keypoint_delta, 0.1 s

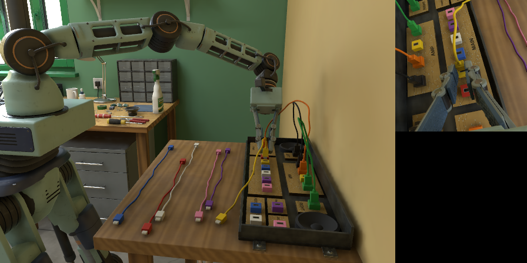R 194 315 891, -10 76 -65, -99 1 16, 15. Base. Camera 384, 0 29 96, 100 1 0

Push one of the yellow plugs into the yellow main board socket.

R500508500485500502515500498 B500500500
